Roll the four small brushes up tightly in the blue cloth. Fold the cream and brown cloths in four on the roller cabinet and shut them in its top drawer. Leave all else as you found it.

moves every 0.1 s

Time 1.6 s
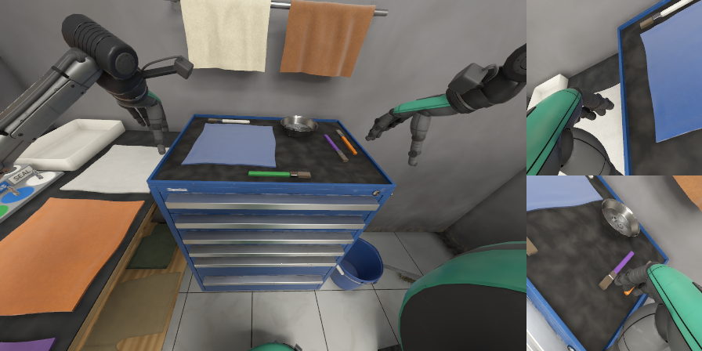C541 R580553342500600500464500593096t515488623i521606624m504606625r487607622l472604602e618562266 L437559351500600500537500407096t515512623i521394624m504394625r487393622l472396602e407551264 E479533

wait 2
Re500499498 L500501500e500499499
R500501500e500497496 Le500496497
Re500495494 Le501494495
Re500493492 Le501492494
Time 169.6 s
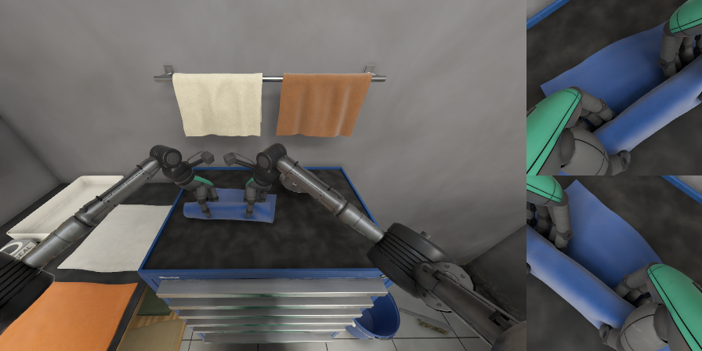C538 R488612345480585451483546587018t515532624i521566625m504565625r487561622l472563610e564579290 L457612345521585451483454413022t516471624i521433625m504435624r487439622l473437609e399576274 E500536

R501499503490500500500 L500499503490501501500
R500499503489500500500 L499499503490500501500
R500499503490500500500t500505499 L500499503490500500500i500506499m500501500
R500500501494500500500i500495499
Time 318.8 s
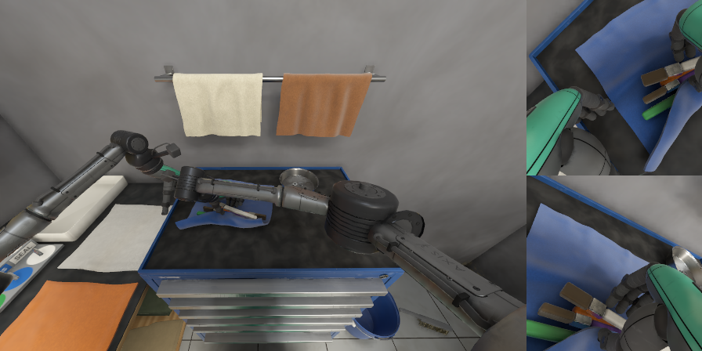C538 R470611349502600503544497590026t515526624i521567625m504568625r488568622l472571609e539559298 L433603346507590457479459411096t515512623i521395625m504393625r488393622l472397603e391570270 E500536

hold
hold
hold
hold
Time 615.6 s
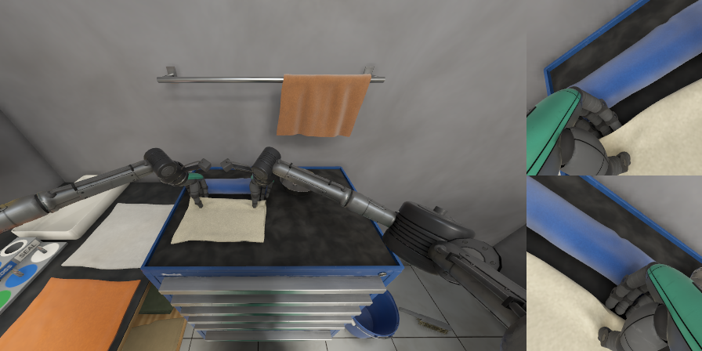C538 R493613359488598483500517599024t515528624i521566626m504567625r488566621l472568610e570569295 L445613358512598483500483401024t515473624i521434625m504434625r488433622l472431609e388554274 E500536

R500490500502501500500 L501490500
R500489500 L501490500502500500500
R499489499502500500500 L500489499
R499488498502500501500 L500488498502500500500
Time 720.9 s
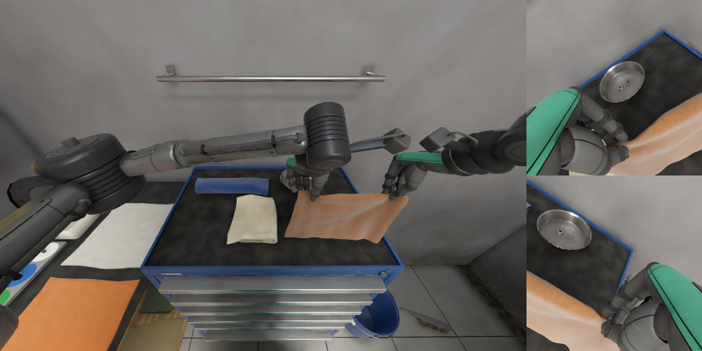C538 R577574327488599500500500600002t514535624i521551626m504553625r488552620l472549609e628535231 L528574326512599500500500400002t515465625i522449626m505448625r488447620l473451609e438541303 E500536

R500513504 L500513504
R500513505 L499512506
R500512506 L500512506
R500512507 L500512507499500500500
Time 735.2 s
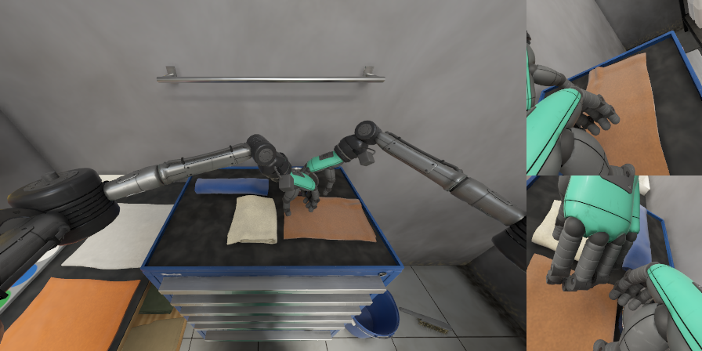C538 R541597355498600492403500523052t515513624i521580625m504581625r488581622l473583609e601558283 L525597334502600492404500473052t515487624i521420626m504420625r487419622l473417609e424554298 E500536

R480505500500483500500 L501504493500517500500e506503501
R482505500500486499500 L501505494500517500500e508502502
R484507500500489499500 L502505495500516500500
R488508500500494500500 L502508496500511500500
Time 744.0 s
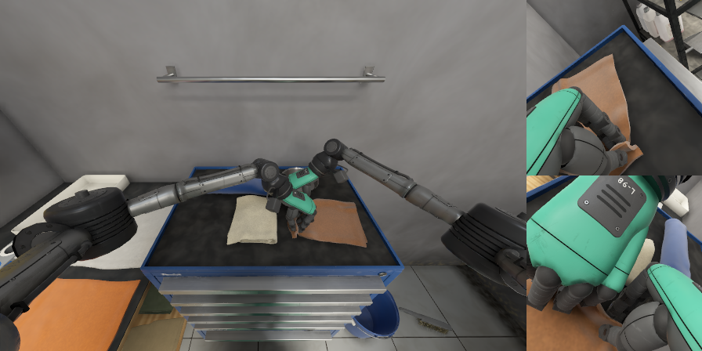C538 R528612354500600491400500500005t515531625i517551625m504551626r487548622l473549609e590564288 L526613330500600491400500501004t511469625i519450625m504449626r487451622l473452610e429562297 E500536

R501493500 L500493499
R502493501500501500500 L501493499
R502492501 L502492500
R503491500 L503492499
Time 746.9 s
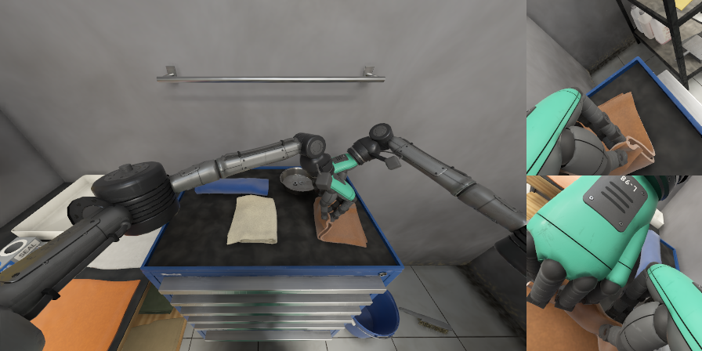C538 R549598352487599492401487504005t515531625i517551626m504552626r487548622l473549609e604560280 L546598328491599491400492505004t512469625i519450625m504449626r487452622l473452610e451552301 E500536

R513504498500501504500 L512504498501501502500e514494499
R513505498500501504500 L512505498501501502500e513493499
R513506499500501504500 L512505498501501502500e515492499
R512505499500501504500 L511506498500501502500
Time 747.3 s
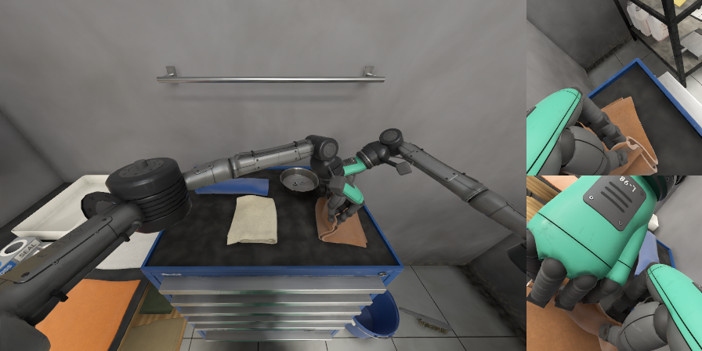C538 R554599351481598492402482505005t515531625i517551626m504552626r487548622l473549609e606561277 L551600327488599492401489506004t512469625i519450625m504449626r487452622l473452610e457549301 E500536

R512505498500501504500 L511505498500501502500
R511506498500502503500 L510505498500501502500
R511506498500501503500 L509505498
R509506499500501503500t503528490 L508506498
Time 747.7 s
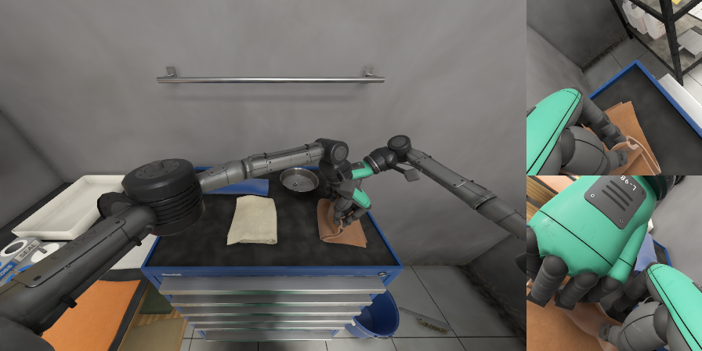C538 R559602350477597493403477507005t515531625i517551626m504552626r487548622l473549609e607562275 L555602327486599491401486508004t512469625i519450625m504449626r487452622l473452610e463550300 E500536

R507506499 L507507499501500501500
R506506499500500501500 L505507500
R506506499500500501500 L505506499500500501500
R505506500 L504506499500500501500
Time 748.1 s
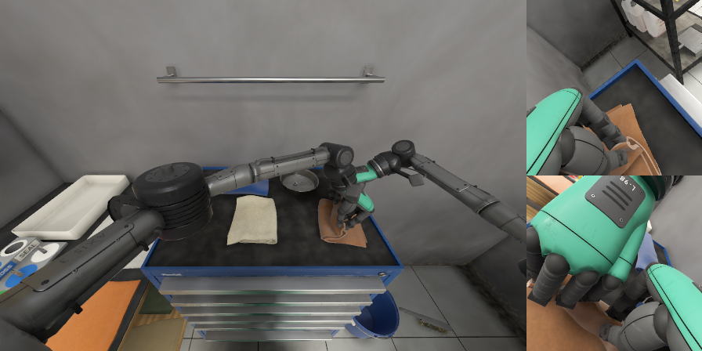C538 R561604350474596493403475507005t515531625i517552626m504552626r487548622l473549609e608563274 L557605327485598492401485508004t512469625i519450625m504449626r487453622l473452610e467550298 E500536

R505506500500500501500 L504506499
R505506500 L505507499
R505506499500500502500 L505506499
R503504499 L503504499500500501500
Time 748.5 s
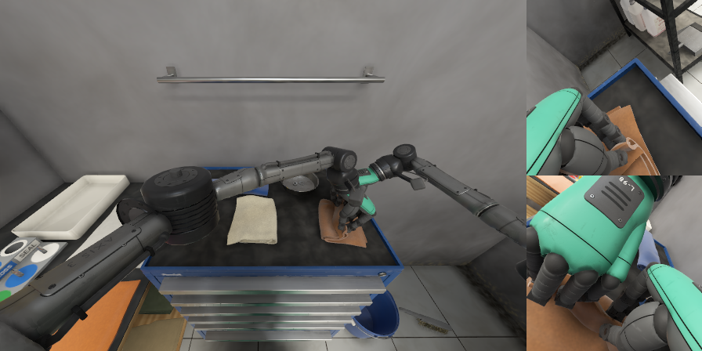C538 R563607350473596493404473507005t515531625i517552626m504552626r487548622l473549609e608564273 L559608326484598492402484508004t512469625i519451625m504450626r487453622l473452610e469551297 E500536

hold
hold
hold
R499501501 L498500500
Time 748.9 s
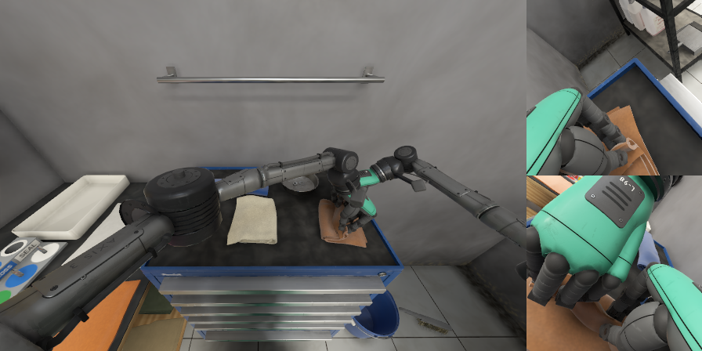C538 R564607350472596493404473507005t515531625i517552626m504552626r487548622l473549609e608564273 L560608326483598492402484508004t512469625i519451625m504450626r487453622l473452610e470551297 E500536

R498503501 L498501500501499499500
R497503500501500500500 L497502500
R497503500
L498501500
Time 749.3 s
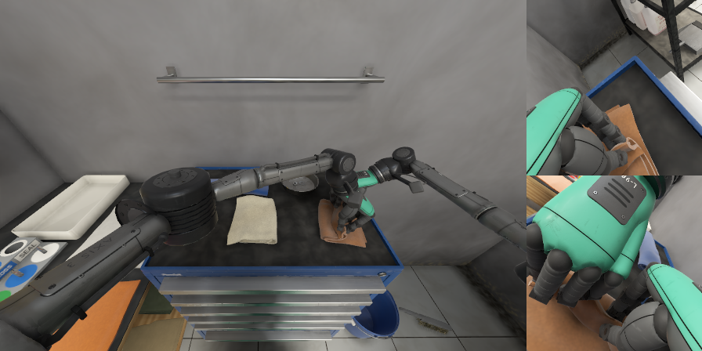C538 R563609350472596494404473507005t515531625i517552626m504552626r487548622l473549609e608565273 L559609326484598493401484507004t512469625i519451625m504450626r487453622l473452610e468552297 E500536

hold
R500501500
hold
hold
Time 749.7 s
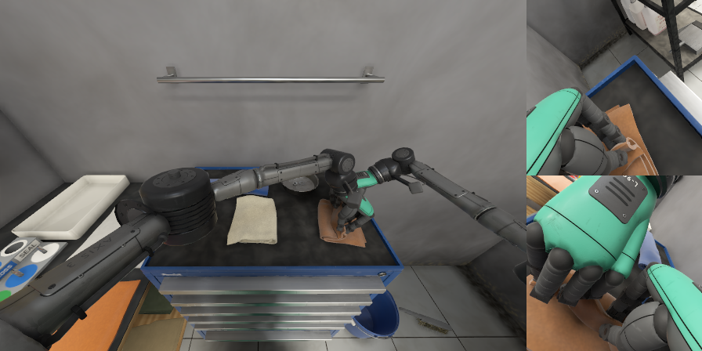C538 R563609350472596494404473507005t515531625i517552626m504552626r487548622l473549609e607565273 L558609326484598493401484507004t512469625i519451625m504450626r487453622l473452610e468552298 E500536

hold
R501500500t502524492i503486495m500495497r500502501l499502500 L501500499t505474491i501512495m501505497r501500500l499497500
R502499499t501508497i504500499m500508499r499511501l497513502 L502499499t504491497i502492502m500491500r500493500l496487502
R502499499t500489500i502522502m500523501r498530502l498526501 L503499499t503509499i502479501m500476501r499477501l498477501
R502500499t499482500i501524501m500525500r499530501l499527500 Lt503517499i501474500m500475500r499471500l501471499
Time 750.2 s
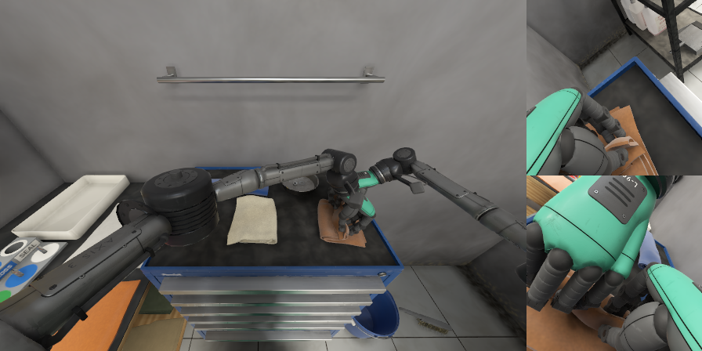C538 R563609350472596494404473507021t516528625i520562628m504566627r486567624l470567611e608565273 L559609326484598493401484507019t515471624i521438627m504434626r486438623l470435611e469552297 E500536

R502500499t499481499i501526497m500519499r501519499l502518498 L503500499t501521500i500477498m500481499r501475499
R503499499t500489499i501514497r502507498l502509499 L503500500500500499500t500512500m500491499r502488499
Rt500497499i500505498l502504499 L503500499t500504500i500495499r501496499
R503499500t500501500m500501500 L502499500l500499500
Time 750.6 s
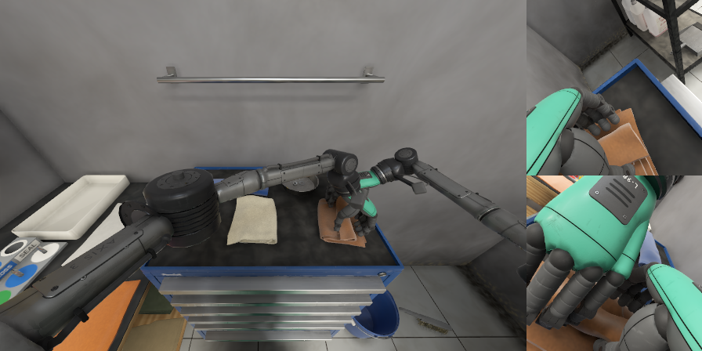C538 R564609349472596494404473507051t515513624i521580625m504579625r487579622l472581609e608565272 L560609326485599492401485507051t515487624i521420625m504421625r488420621l472419609e470552297 E500536

R502499500 L502499499t500499500
R503499499 L502499499
L502500499
R502500499 L502500500
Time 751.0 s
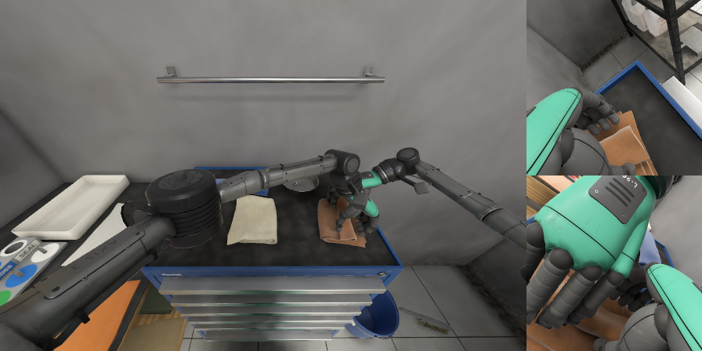C538 R565608349472596494404473507050t515514624i521579625m504580625r487579622l473582609e608565272 L561609326485599493401485507050t515486624i521420625m504421625r487420621l472418609e471552297 E500536

R502499500 L503500500
R503499500 L503499499
R503499499 L503499499500500499500
R502500499499500500500 L502499499
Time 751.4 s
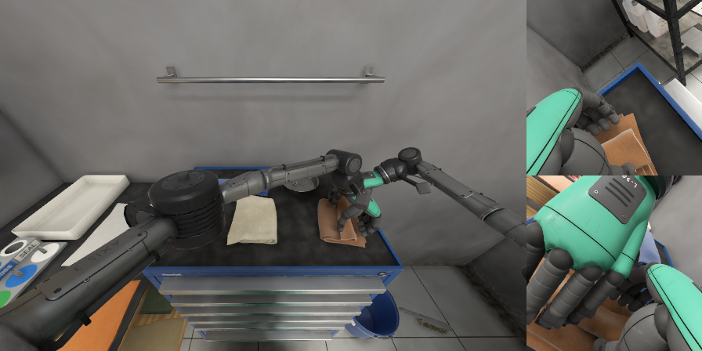C538 R566608349472596494404473507050t515514624i521579625m504580625r487579622l473582609e609565272 L563608326485599492401486507050t515486624i521420625m504421625r487420621l472418609e472552296 E500536

R502499499 L502500499
R502499499 L502500499
hold
hold
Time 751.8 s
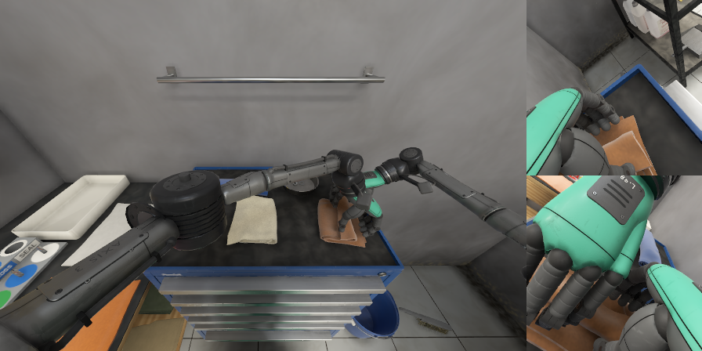C538 R567608349472596493404473507050t515514624i521579625m504580625r487579622l473582609e609564272 L563608325486599492401486507050t515486624i521420625m504421625r487420621l472418609e472552296 E500536

hold
Rt500497500i500503500m500503500r500503500l500503500 L500499500500500499500t500503500i500498500m500497500r500497500l500497500
R499500500500500499500t500491500i500508500m500508500r500509500l500509500 Lt500508500i500492500m500491500r500491500l500491500
Rt500486500i500514500m500513500r500514500l500510499 L499500500500500498500t500514500i500487500m500486500r500486500l500489498
R500499500500500499500t500488500m500512500r500512500l500508498 L499500500t500512500i500488500m500488500l501492498
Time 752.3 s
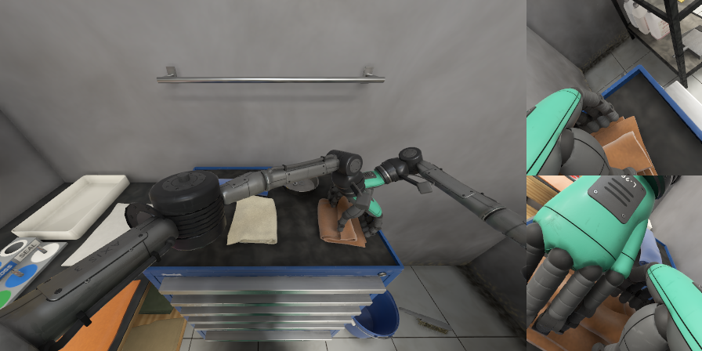C538 R567608349473596493404473507065t515507624i521587625m504587625r487588622l472590609e609564272 L563608325487599492401488507065t515493625i521413625m504412625r487412621l472410609e472553296 E500536

R500499500500500499500i500507500l500505498 L500499500499500498500
Lr500498500
R500500500500500499500 L500499500500500498500l500499500
R500499500500500498500
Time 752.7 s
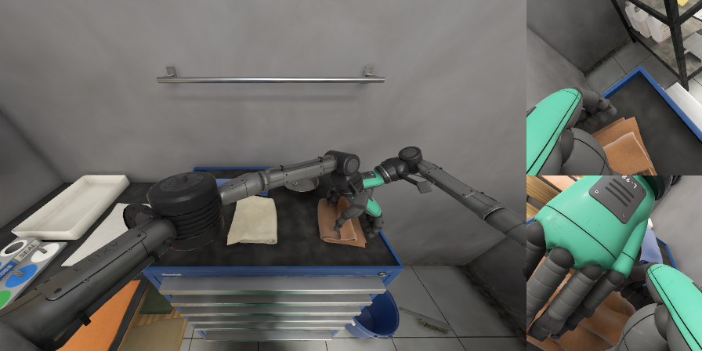C538 R567608349474596493404475507080t515499624i521594625m504594625r487594622l473594608e609564272 L563608325489599492401490507080t515501624i521406625m504406625r487406621l473406607e471553296 E500536

L499500500500500498500l499498499
hold
R500500500500500499500 L500500500500500498500
L500499500
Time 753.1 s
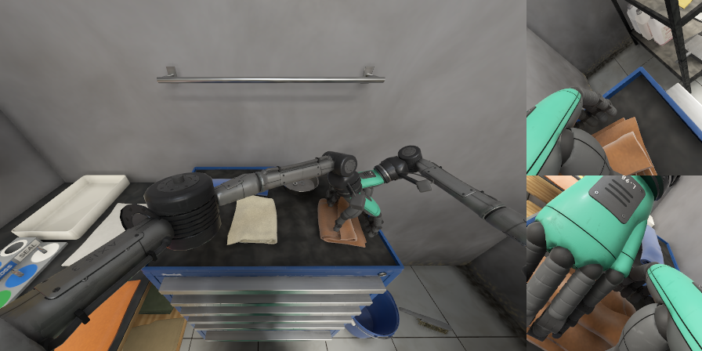C538 R567608349476597493403476507080t515499624i521594625m504594625r487595622l473594607e609564272 L563608325492599492401492507080t515501624i521406625m504406625r487405621l473407608e469554297 E500536

R500500500500500499500 L500499500500500498500
R500500500500500499500 L500499500
L500500500499500498500
R500499500500500499500
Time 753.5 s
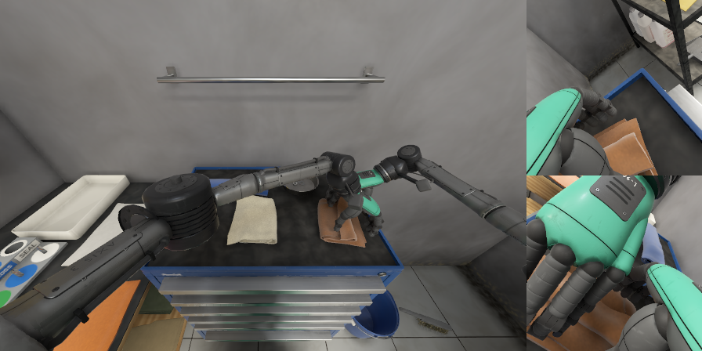C538 R567608349477597493403478507080t515499624i521594625m504594625r487595622l473594607e609564272 L564608325494599492400494508080t515501624i521406625m504406625r487405621l473407608e468555297 E500536

R500499500500500499500 L499500500500500498500
R500500500500500499500 L500499500
R500500499500500499500 L500499500500500499500
hold
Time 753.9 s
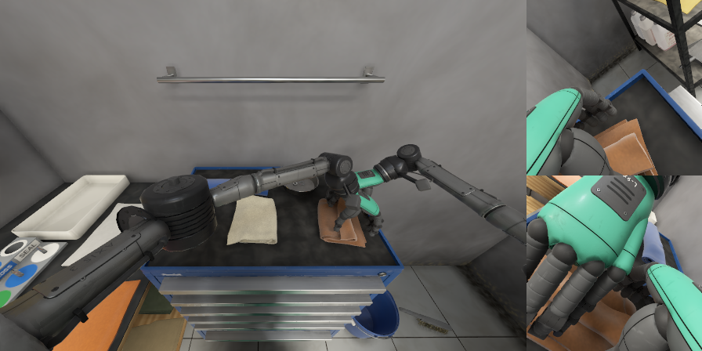C538 R567608349478597493403479507080t515499624i521594625m504594625r487595622l473594607e609563272 L564608326496600492400496507080t515501624i521406625m504406625r487405621l473407608e467555297 E500536

hold
R500500500
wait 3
R499499500500500498500 L499500500500500499500
R499499501500500497500 L498499501500500498500
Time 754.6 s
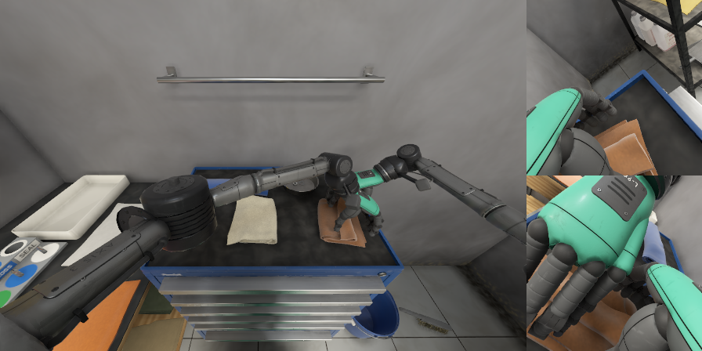C538 R567608349479598493402480507080t515499624i521594625m504594625r487595622l473594607e609563272 L564608326496600491400497507080t515501624i521406625m504406625r487405621l473407608e467555297 E500536

R499498501500500496500 L498499501500500497500e493500503
R499498501500500497500 L498499501500500496500
R500498501500500496500 L498499501499500496500
R500498501500500496500 L499499501499500497500
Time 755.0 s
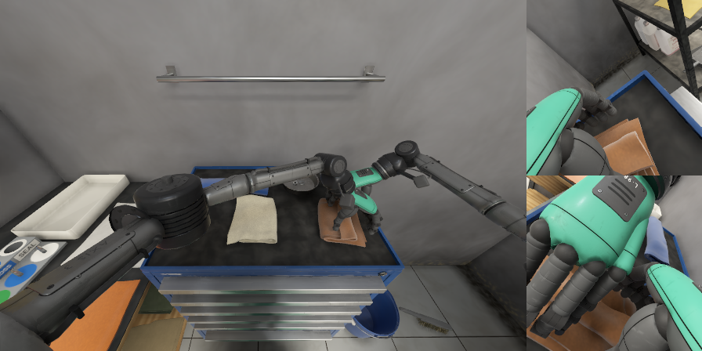C538 R567607349484599493401485507080t515499624i521594625m504594625r487595622l473594607e609562273 L563607326501600491400502507080t515501624i521406625m504406625r487405621l473407608e464556298 E500536

R499499501500500496500 L499499501500500497500
R499499500500500497500 L499499501500500497500
R499499501500500497500e500494502 L498499501500500497500
R500498501500500496500 L498500500499500497500e494499501
